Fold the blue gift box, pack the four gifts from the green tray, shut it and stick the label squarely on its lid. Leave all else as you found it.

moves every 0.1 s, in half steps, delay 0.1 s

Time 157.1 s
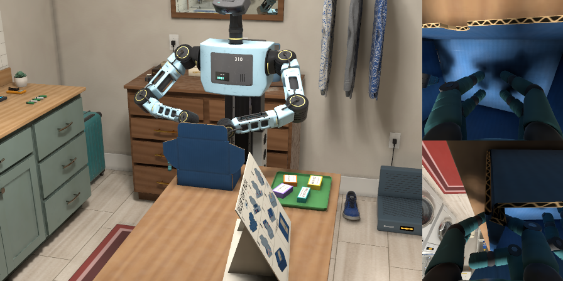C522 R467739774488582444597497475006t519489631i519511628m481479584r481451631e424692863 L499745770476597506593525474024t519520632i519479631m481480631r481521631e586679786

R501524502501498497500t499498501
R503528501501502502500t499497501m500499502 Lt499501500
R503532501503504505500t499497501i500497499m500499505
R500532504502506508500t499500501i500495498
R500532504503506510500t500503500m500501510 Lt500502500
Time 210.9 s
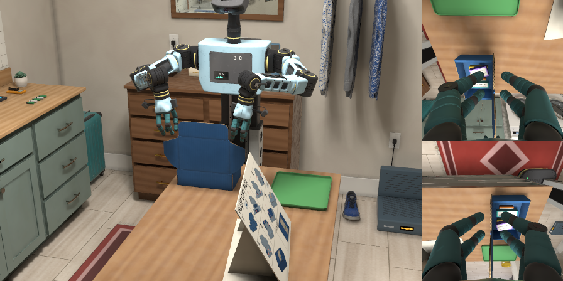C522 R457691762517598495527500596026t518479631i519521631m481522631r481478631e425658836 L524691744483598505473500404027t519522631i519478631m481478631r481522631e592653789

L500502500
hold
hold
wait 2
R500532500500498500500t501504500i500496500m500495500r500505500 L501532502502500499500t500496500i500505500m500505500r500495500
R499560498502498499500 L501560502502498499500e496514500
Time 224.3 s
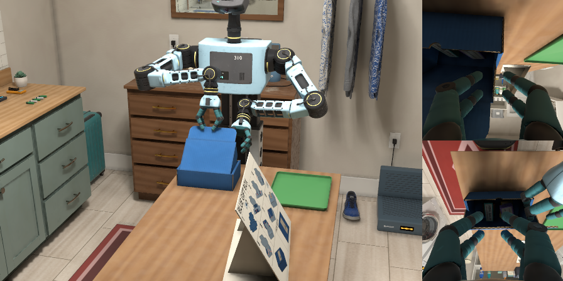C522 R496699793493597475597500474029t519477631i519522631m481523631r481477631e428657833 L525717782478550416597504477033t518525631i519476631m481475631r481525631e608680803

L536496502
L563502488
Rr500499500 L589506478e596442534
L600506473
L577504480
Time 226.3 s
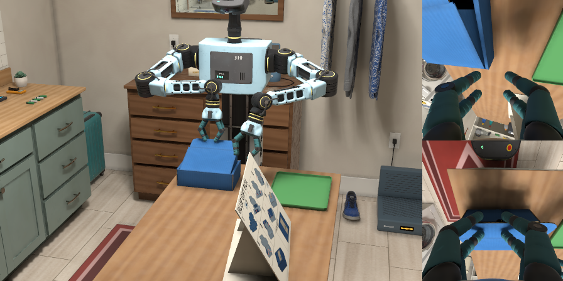C522 R498717802495598483597500476029t519477631i519522631m481523631r481477631e428666835 L522714747467592477592525469038t518528631i519473631m481473631r481528631e608656794

R501554518506500499500 L322538454514500496500
R501544513506500499500 L326540473510500497500
R501530509 L369554491510500497500
L422568502510500497500
L470576508511498498500
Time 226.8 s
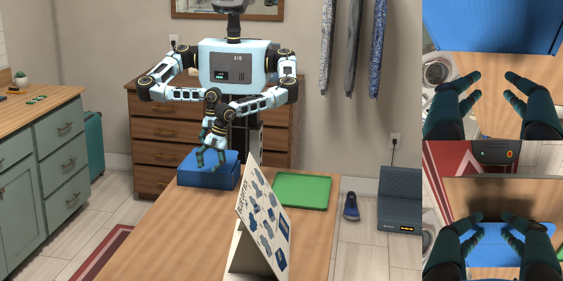C522 R498725804496599486597500476029t519477631i519522631m481523631r481477631e428670837 L491724741470595487592525471038t518528631i519473631m481473631r481528631e572662790

L494570510511498498500
L503550510
Rm500500501
hold
hold
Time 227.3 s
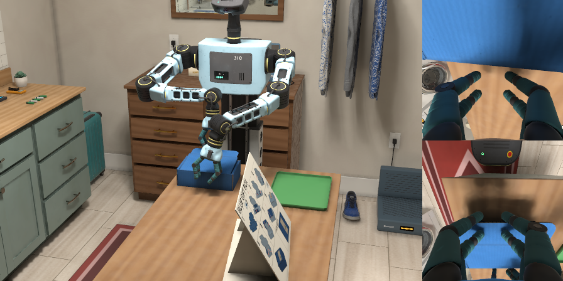C522 R498725804496599486597500476029t519477631i519522631m481523631r481477631e428670837 L491733742471595492593526473038t518528631i519473631m481473631r481528631e567666792

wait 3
L503502501
hold
hold
Rm500500499
hold
hold
R501514506 L504502514502500499500
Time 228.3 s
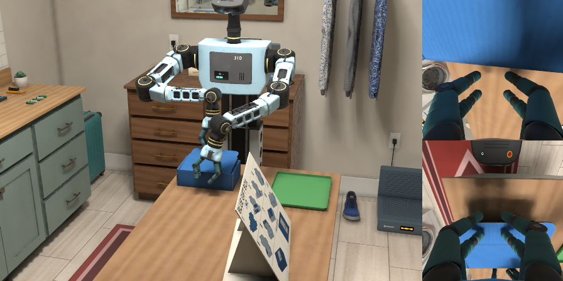C522 R498725804496599486597500476029t519477631i519522631m481523631r481477631e428670837 L491733742471595492593526473038t518528631i519473631m481473631r481528631e567666792

R503524512500498500500 L506504522503500498500
R502534515502498499500 L508504521
R503538512503500498500 L505504513
R501540506505500497500
R499542503506500499500
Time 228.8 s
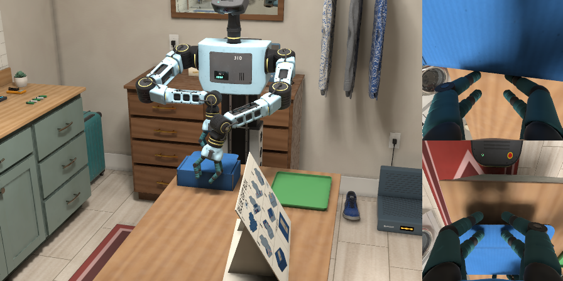C522 R498729805497599487597500476029t519477631i519522631m481523631r481477631e428672838 L492734744472596493593525473038t518528631i519473631m481473631r481528631e569666792

R499540498506500499500
R500540496m500500501
R501540502499500498500e501504502
R503540510493500500500
R503538512489500502500m500501501r500499501
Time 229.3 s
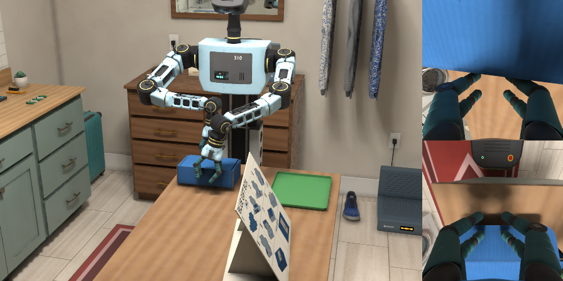C522 R499737806497599489597500476029t519477631i519522631m481522631r481478631e429675839 L492734744472596493593525473038t518528631i519473631m481473631r481528631e569666792

R502534511488500503500
R500530504
R499522498m500501500
R497506488
R497490479 Lt500499500
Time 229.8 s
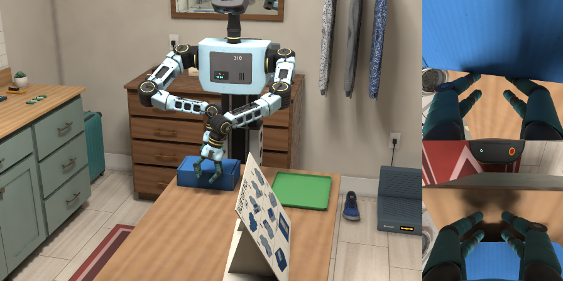C522 R499743807496598483597500476029t519477631i519522631m481523631r481477631e430677839 L492734744472596493593525473038t518528631i519473631m481473631r481528631e569666792

R493474469
R492462463
R492450463 Li500499499
R493440465
R492436467r500501499
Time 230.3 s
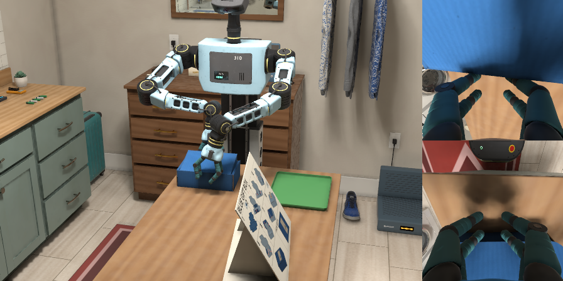C522 R497737801496599483597500476029t519477631i519522631m481523631r481476632e429673838 L492734744472596493593525473038t518528631i519473631m481473631r481528631e569666792

R492440467 Li500499500
R492458463
R492476458m500501500 Lt501499499
R491490461
R493500469498500501500
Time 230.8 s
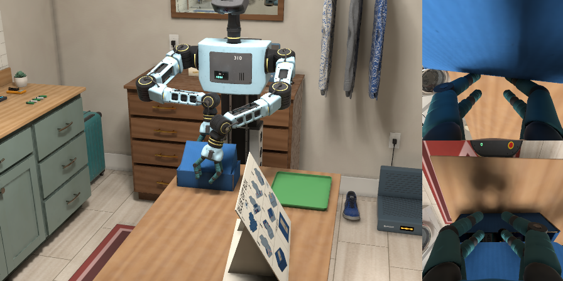C522 R495727793496599483597500476029t519477631i519522631m481523631r481477631e429669836 L492734744472596493593525473038t519527631i519473631m481473631r481528631e569666792

R499504491490500503500 Li500499501
R503506510481500504500
R504504519483500503500
R504504514489500502500 Lt500500501
Rm500501500 L500500504
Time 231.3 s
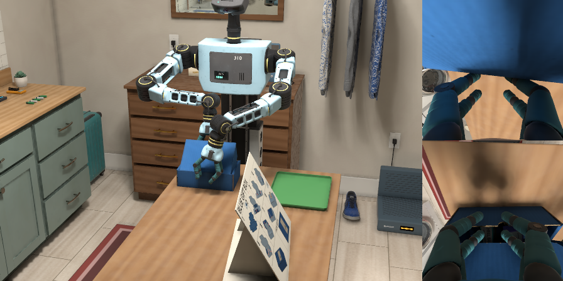C522 R495727792494597475597500476029t519477631i519522631m481523631r481477631e429669836 L492734744472596493593526473038t519527630i519472631m481473631r481528631e569666792

hold
Rr500500501 Lt499500500
Li500500499
L508482498500498500500
L523452489500496500500e525468487
L543426498506496494500
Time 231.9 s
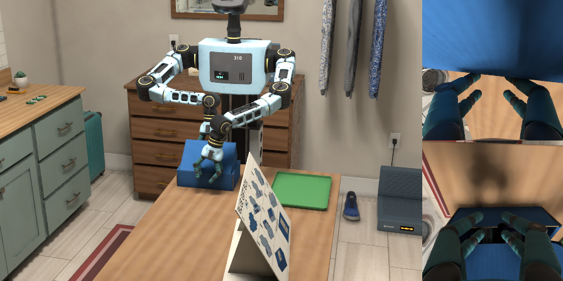C522 R495728792494597475597500476029t519477631i519522631m481523631r481477632e429669836 L492732744472596493593526473038t518527631i519473631m481473631r481528631e570665791

L561420524513496483500
R500502500498500501500 L565436547516496472500i500500501
R501504502495500503500 L559462556511496468500
R499506503492500502500r500500499 L542486552501498469500
R500506504492498502500 L526502545491500477500
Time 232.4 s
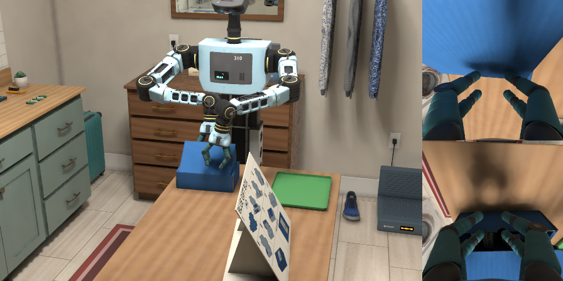C522 R495728792493596473597500477029t519477631i519522631m481523631r481477632e429670836 L503719750485599498596514477038t518527631i519472631m481473631r481528631e578657789

R499506503491498501500 L514508536487500487500t501501500
R501504502489498502500m500500501 L507514528
R500504500 L506520522
L506524518
R500500500497502499500 L506528518
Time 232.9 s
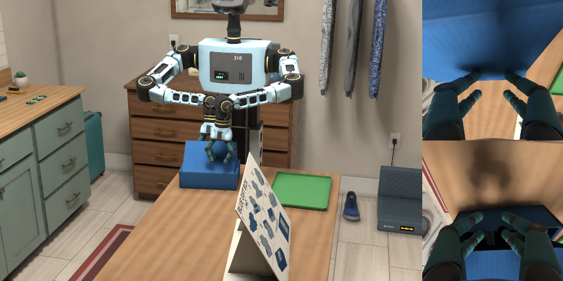C522 R495729793493594468598500479029t519477631i519522631m481523632r481477631e428670837 L506719755492599492597506478038t518527631i519473631m481473631r481528631e581656788

R502498503m500500499 L506528518
R498490513503502498500e495486499 L505530516
R491478524514502496500 L504528514i500501500
R478454510534500494500 L503520510
R464424475557500490500 L502516508
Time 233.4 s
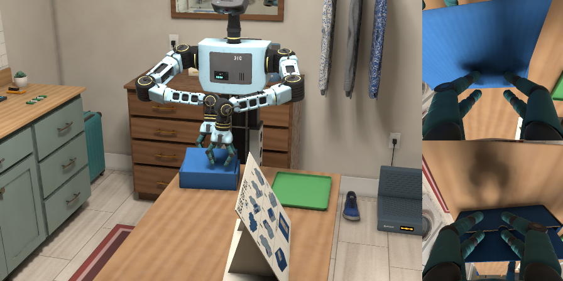C522 R494727795493595471597500478029t519477631i519522631m481523631r481477631e426668837 L506723757493599493597505477038t518526631i519472631m481473631r481528631e581658789

R462432451559500486500 L520500495500500504500
R470478453542500489500 L549478473504500514500t501502501e559484502
R483526471523500491500 L587454455505500520500
R495548491514500496500 L618434449505502520500
R499546503511500498500 L612440462504502514500t500499500
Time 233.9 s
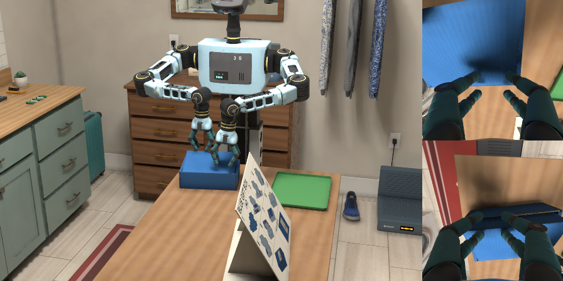C522 R488721788500600501598500478029t519477631i519522631m481523631r481478630e428665835 L515720753486599494596513477039t519528632i519473631m481473631r481528631e594656790

R500540507r500499501 L575462477
R499532505
R498526504 L506498499
R495508503497500499500
R491480505491500501500
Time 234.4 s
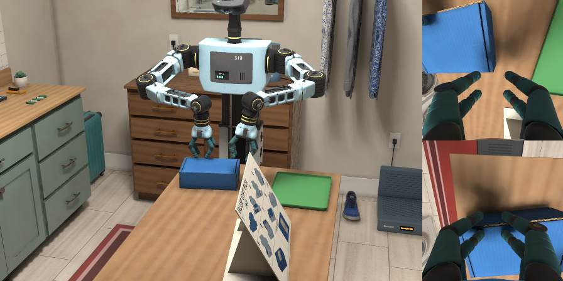C522 R488728789501600505598500478029t519477631i519522631m481523631r481478631e429668835 L527713749481598496596518476038t519527631i519473631m481473631r481528631e602655792

R490466506489500502500
R494470506
hold
hold
hold
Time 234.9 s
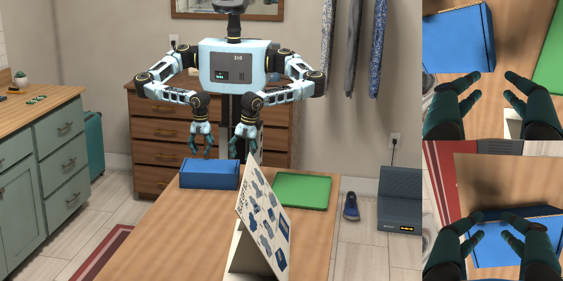C522 R487723790500600500598500478029t519477631i519522631m481523631r481477631e427666837 L527713749481598496596517476038t519527631i519473631m481473631r481528631e602655792

hold
hold
hold
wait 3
R485472514t500505500i500495500m500496500r500506500 L499480498486514496500t500502499i500498500m500498500r500502500
R467446527499502498500 L499464494470532492500
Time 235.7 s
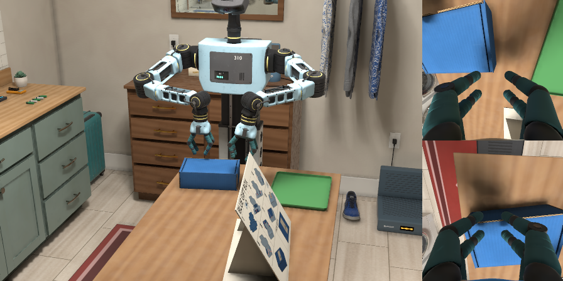C522 R487723790500600500598500478027t519478631i519522631m481522631r481478631e426666837 L527713748481598495595517475039t519528631i519473631m481472631r481528631e602654792

R437438547499502494500t500505500i500495500m500496500r500506500 L498468489451554487500t500502500i500498500
R413452565498504492500t500503500i500497500m500496500 L499488487439568483500
R399464576499504491500t500503499i500496499m500497499r500505498 L500508484432576480500e529488511
R393468579500504493500t500507497i500489496m500490497r500511496 L500516481429580479500e533492513
R394470581500502493500t500501500i500499500m500498500r500499500 L504520479429582479500
